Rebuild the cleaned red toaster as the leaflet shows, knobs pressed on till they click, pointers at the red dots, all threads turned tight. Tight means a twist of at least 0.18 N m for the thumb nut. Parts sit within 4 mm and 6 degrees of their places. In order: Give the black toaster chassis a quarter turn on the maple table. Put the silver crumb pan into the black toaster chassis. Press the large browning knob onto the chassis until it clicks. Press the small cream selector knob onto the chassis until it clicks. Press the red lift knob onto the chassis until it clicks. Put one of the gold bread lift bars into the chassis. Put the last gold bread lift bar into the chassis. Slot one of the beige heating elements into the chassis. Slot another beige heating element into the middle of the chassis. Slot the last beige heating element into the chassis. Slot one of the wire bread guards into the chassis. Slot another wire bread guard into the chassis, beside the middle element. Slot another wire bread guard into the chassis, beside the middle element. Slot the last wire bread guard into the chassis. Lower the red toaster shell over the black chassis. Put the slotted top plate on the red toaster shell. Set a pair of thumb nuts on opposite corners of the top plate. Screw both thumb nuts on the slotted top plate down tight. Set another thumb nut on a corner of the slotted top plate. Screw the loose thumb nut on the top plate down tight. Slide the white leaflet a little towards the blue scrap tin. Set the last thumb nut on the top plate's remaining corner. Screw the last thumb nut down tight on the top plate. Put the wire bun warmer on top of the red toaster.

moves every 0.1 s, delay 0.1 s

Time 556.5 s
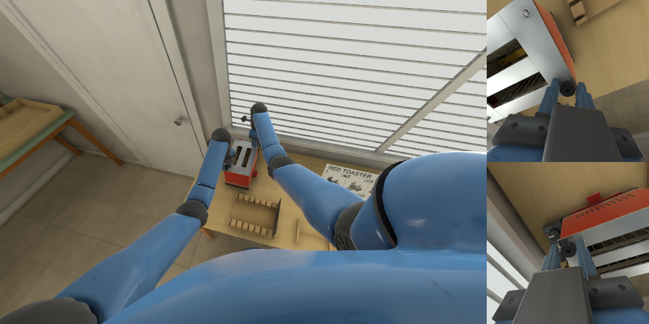C556 R516681405500600500484500401031e532623327 L475682365500600500443499418031e456632288

R500499500500446500500 L500499500500446500500
R500500499500446500500 L500500500500446500500
R500500499500445500500 L500500500500446500500
R500500499500445500500 L500500499500446500500
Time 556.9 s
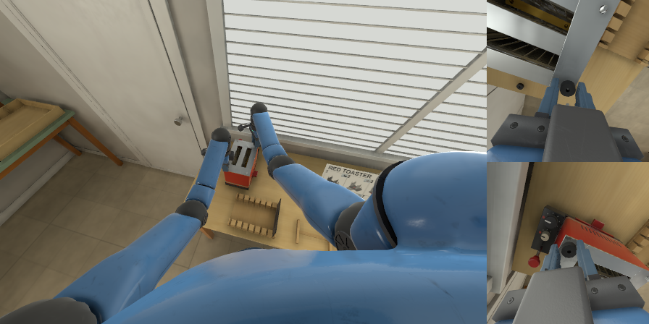C556 R516681405500600500563500422031e532623326 L475682365500600499523500403031e456632288

R500499500500446500500 L500499499500446500500
R500499500500446500500 L500499500500445500500
R500499500500446500500 L500500500500446500500
R500500500500446500500 L500500500500446500500
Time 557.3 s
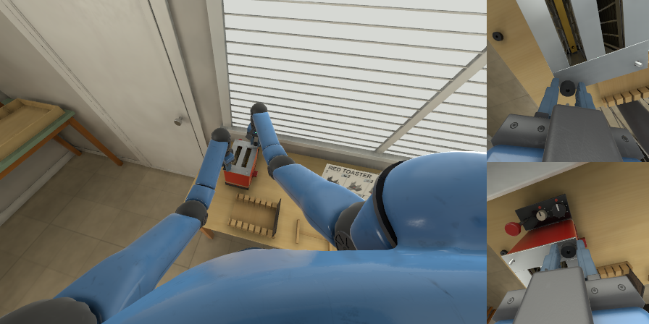C556 R516681405500600500600500494031e532623327 L475682365500600500588500452031e456632288

R500500500500446500500 L500500500500446500500
R500499499500446500500 L500499500500446500500
R500499499500446500500 L500499499500446500500
R500500499500446500500 L500500499500446500500
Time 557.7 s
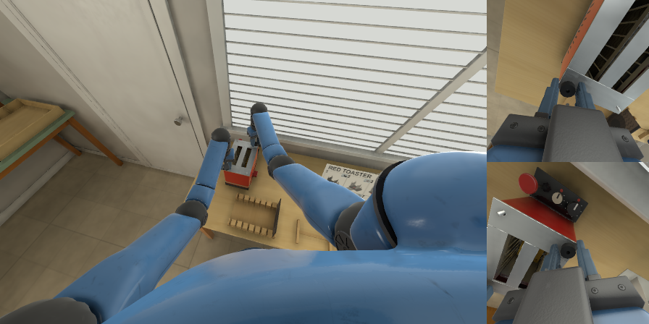C556 R516681405500600500571500570031e532623327 L475682365500600500595500533031e456632288

R500500500500446500500 L500500500500446500500
R500500500500446500500 L500500500501446500500
R500499500500446500500 L500500500501446500500
R500499500500446500500 L500500500500446500500
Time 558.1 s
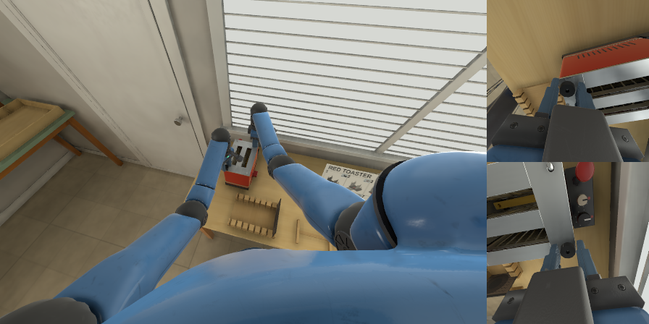C556 R516681405500600499496501600031e532622327 L475682365500600501539499592031e456632288

R500500500500446500500 L500499500500446500500
R500500499501446500500 L500499499500445500500
R500499499501445500500 L500500499500445500500
R500500500500449500500 L500500500500450500500
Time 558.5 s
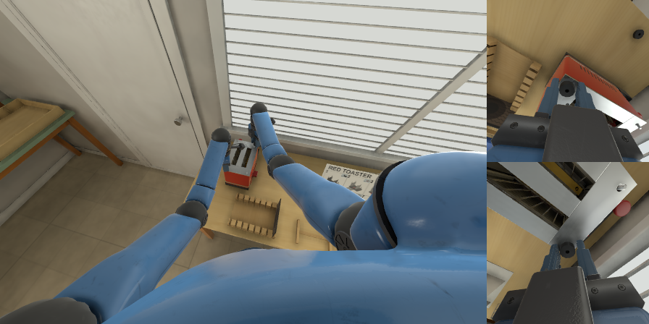C556 R516681405500600500423500563031e532623326 L475682365500600500457500591031e456632288

R500499500500469500500 L500499500500469500500
R500499500500490500500
hold
R500500500500500500469 L500500500501500500469
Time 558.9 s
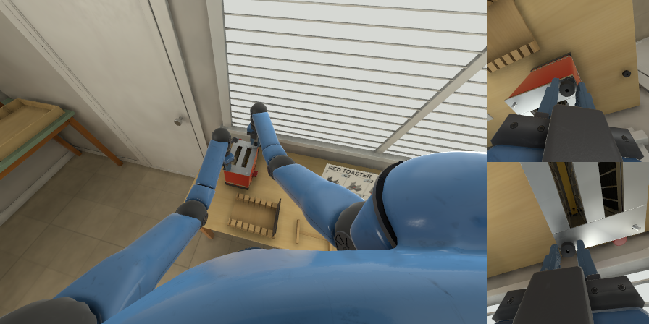C556 R516681405500600500408500540031e532623327 L475682365500600500434500576031e456632288

hold
hold
L499499500500500500500
hold
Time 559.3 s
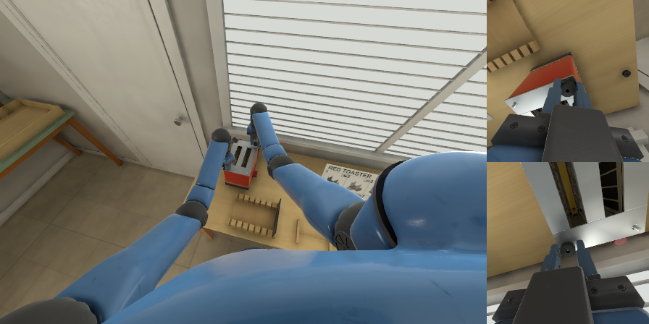C556 R516681405500600500408500540025e532623327 L475682365500600501434499575024e456632288

hold
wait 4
R499499499
hold
hold
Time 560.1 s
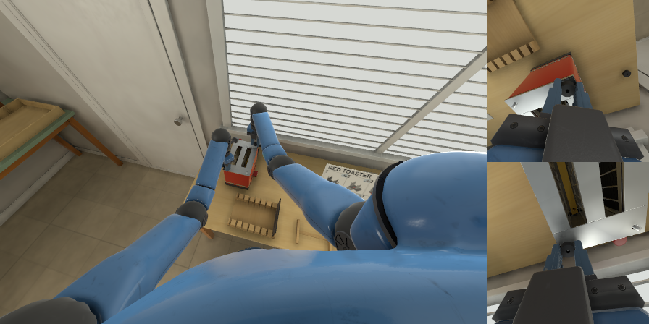C556 R516681405500600500408500540024e532623326 L475682365500600500434500575024e456632288

R499499499500523500500 L500499500500523500500
R499499499500547500500 L500499500500547500500
R499499499500554500500 L500499500500554500500
R499499499500554500500 L500499500500554500500
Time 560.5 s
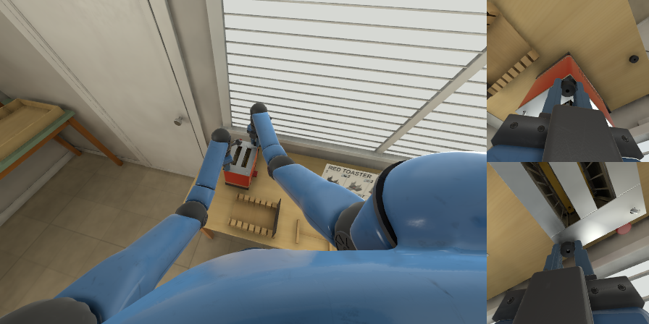C556 R516681405500600500435500576024e532623326 L475682365500600500474499597024e456632288

R499499499500555500500 L500499500500554500500
R499499499500555500500 L500499500500554500500
R498499499500555500500 L500499500500555500500
R498499500500555500500 L500499500500555500500
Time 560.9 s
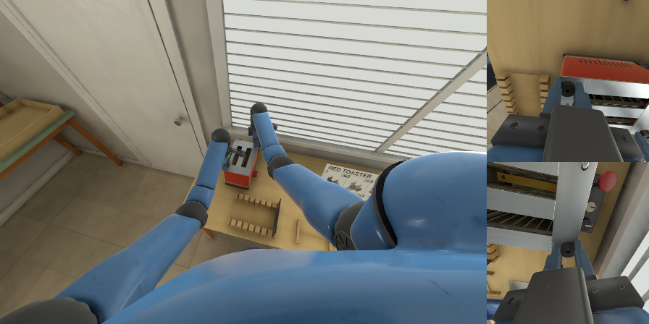C556 R516681405500600500512500599024e532623326 L475682365500600500554499584024e456632288

R498499500500555500500 L500499500500554500500
R498499500500555501500 L500499500500554500500
R499499500500555501500 L500499500500554500500
R499499500500555500500 L500499500500554500500
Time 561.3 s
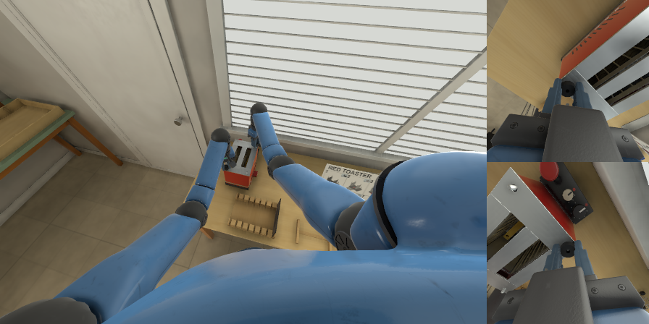C556 R516681405500600499582500557024e532623326 L475682365501600500599499516024e456632288

R499499500500554500500 L500499500500554500500
R499499500500554500500 L500499500500555500500
R499499500500554500500 L500499500500555500500
R499499500500554500500 L500499500500554500500
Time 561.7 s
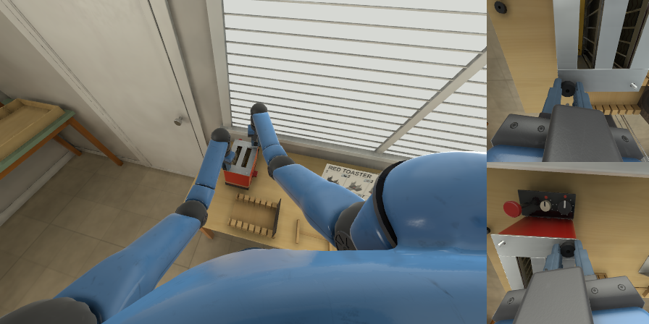C556 R516681405500600500595500467024e532623326 L475682365500600499571499429024e456632288

R499499500500555500500 L499499500500554500500
R499499500500554500500 L499499500500554500500
R500499500500554500500 L499499500500554500500
R500499500500555500500 L500499500500555500500
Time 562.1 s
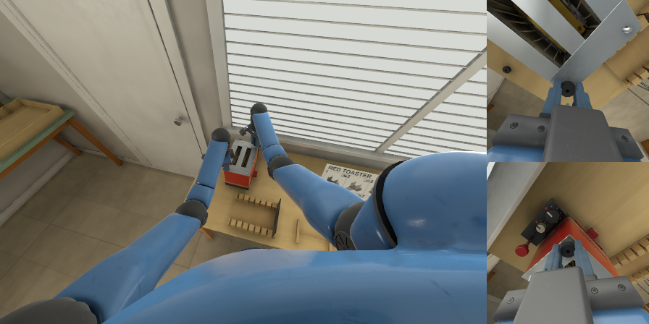C556 R516681405499600500548500413024e532623326 L475682365500600499506499400024e456631288

R500499500500555500500 L499499500500555500500
R500499500500554500500 L499499500500554500500
R500499500500554500500 L499499500500554500500
R500499500500554500500 L499499500501554500500
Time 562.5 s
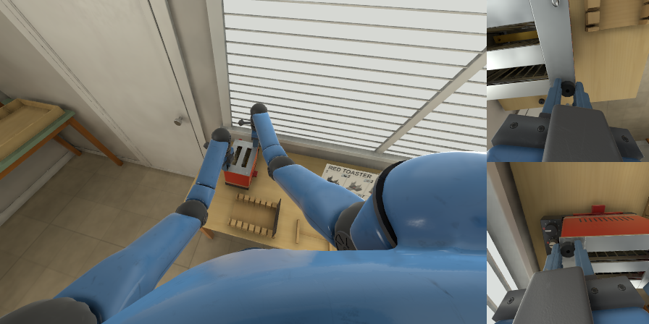C556 R516681405500600500457500409024e532623326 L475682365500600499422499437024e456632288

R500499499500554500500 L499499500501554500500
R500499499500550500510 L499499500500550500510
R500499499500531500507 L499499500500531500508
R500499499500511500500
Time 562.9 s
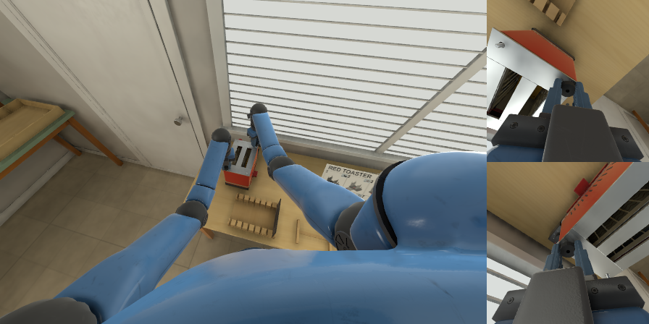C556 R516681405500600501411500454026e532623326 L475682365499600500400499497024e456632288

hold
R500500500500496500500 L500500499500496500500
R500500500500476500500 L500500499500477500500
R500499500500456500500 L501500500500456500500
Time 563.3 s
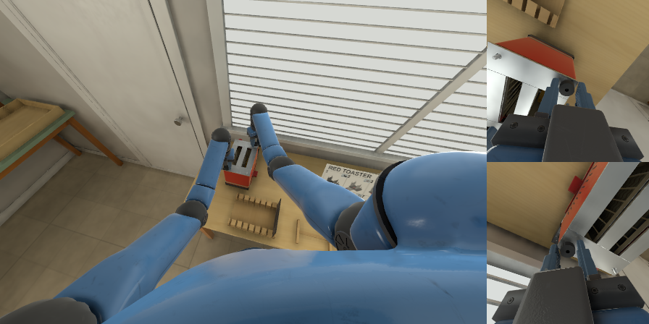C556 R516681405500600501417500444031e532623326 L475682365499600500401499485032e456632288

R500499500500448500500 L501500500500448500500
R500499500500446500500 L500499499500446500500
R500500499500446500500 L500499499500446500500
R500500499500446500500 L500500500500446500500
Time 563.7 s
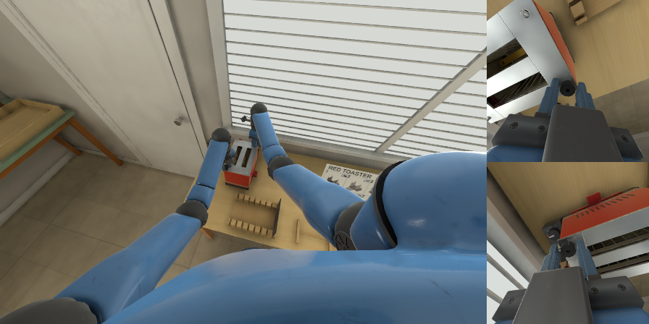C556 R516681405500600500484500401031e532623326 L475682365500600500443500418032e456632288

R500500500500446500500 L500500500500446500500
R500499500500445500500 L500499500500446500500
R500499500500446500500 L500499499500446500500
R500500499500446500500 L500500499500446500500
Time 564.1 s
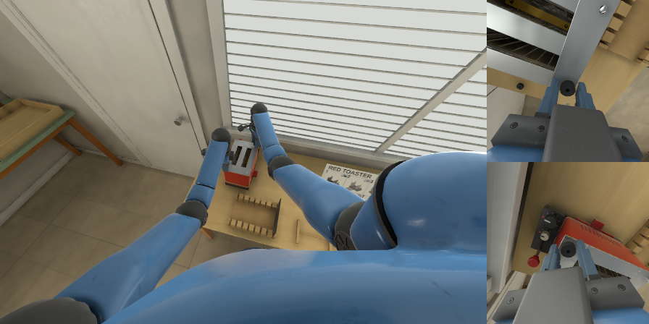C556 R516681405499600500563500422031e532623326 L475682365500600500523500403032e456632288

R500500499500446500500 L500500500500446500500
R500499500500446500500 L500500500500445500500
R500499500500446500500 L500499500500445500500
R500500500500445500500 L500500500500446499500
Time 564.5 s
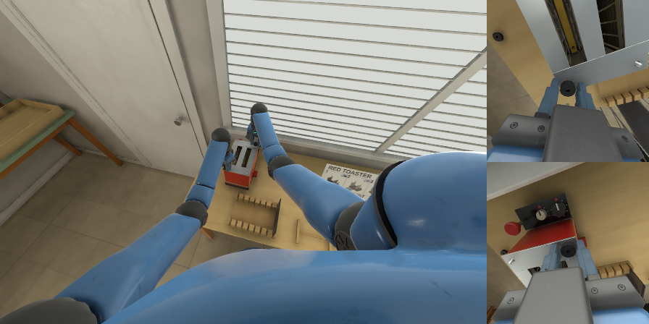C556 R516681405499600500600501494031e532623327 L475682365500600500588500452032e456632288

R500500499500445500500 L500500500500446499500
R500499499501446500500 L500500499500446500500
R500500499500446500500 L500499499500446500500
R500500500500446500500 L500499500500446500500
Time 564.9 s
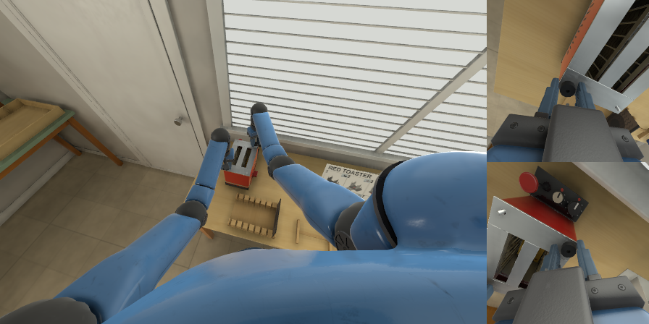C556 R516681404499600500578501563031e532623326 L475682365501600500597499523032e456632288

R500499501500446500500 L500500500500446500500
R500500500500446500500 L500500500500446500500
R500499499500446500500 L500500500500446500500
R500499499501446500500 L500499500500446500500
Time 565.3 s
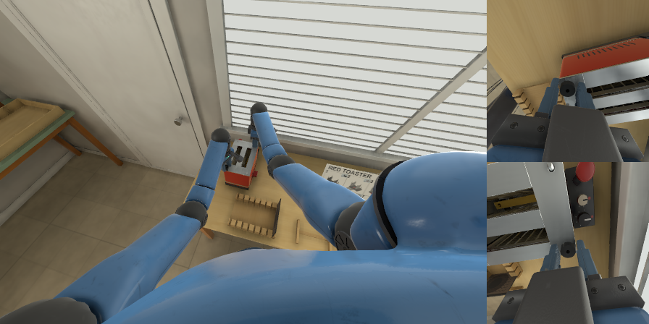C556 R516681405500600499496501600031e532623327 L475682365500600500539500592032e456632288

R500500500501446500500 L500499499500445500500
R500500500500446500500 L500499499500446500500
R500499500500445500500 L500500500500446500500
R500499500500449500500 L500500500500450500500
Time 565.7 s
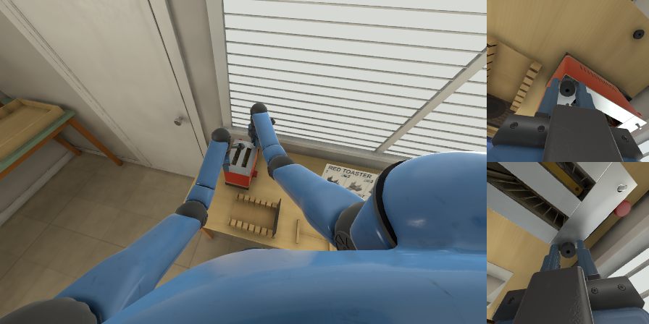C556 R516681405500600500423500563031e532623327 L475682365500600500458500591032e456632288

R500500499500469500500 L500500500500469500500
R500500500500490500500 L500500500500489500500
hold
R500499500500500500469 L500499499500500500469
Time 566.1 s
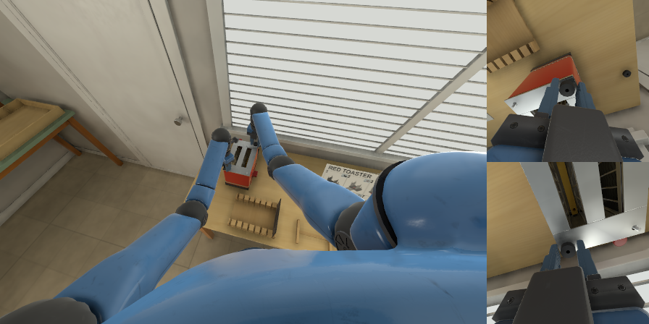C556 R516681405500600500408500540031e532623327 L475682365500600500434500575032e456632288

hold
hold
L500500500
hold
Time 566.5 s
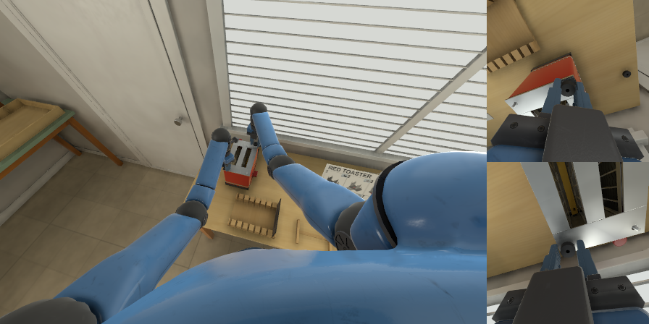C556 R516681405500600500408500540031e532623327 L475682365500600500434500575024e456632288

hold
hold
hold
hold
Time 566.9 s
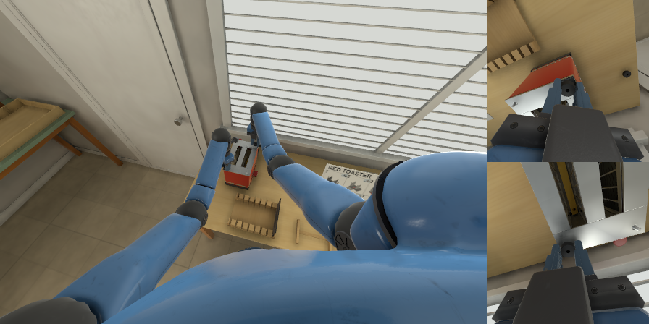C556 R516681405500600500408500540025e532623327 L475682365500600500434500575024e456632288

hold
R499500500500523500500 L500500500501524500500
R499500500500547500500 L500500500501547500500
R499500500500554500500 L500500500500553500500
R499500500500554500500 L500500500500554500500
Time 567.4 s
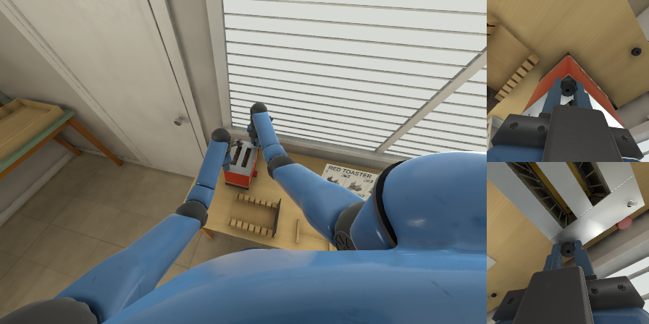C556 R516681405500600499443500582025e532623327 L475682365500600500484500599024e456632288

R499500500500554500500 L500500500500554500500
R499500500500554500500 L500500500500554500500
R499500500500554500500 L500500500500554500500
R499500500500555500500 L500500500500554500500
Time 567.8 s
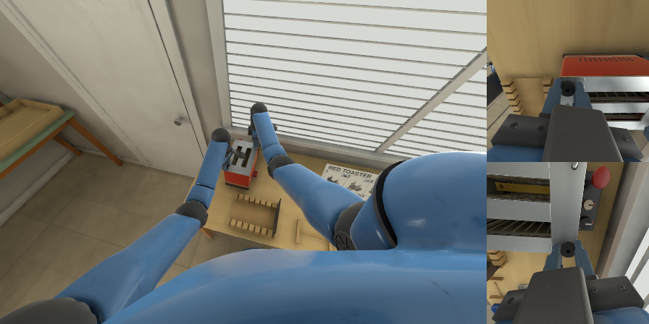C556 R516681405500600500533500594025e532623327 L475682365500600500571500571024e456632288

R499500500500555500500 L500500500500554500500
R499500500500554500500 L500500500500554500500
R499500500500554500500 L500500500500554500500
R499500500500555500500 L500500500500555500500
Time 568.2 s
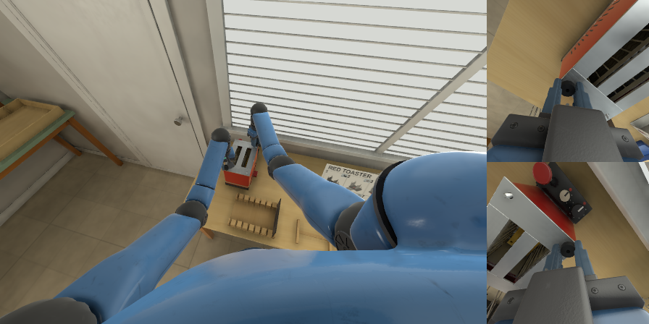C556 R516681405499600500588501548025e532623327 L475682365500600500600500506024e456632288

R499500500500554500500 L500499500500554500500
R499500500500554500500 L500499500500554500500
R499499500500555500500 L500499500500555500500
R499499500500554500500 L499499500500554500500
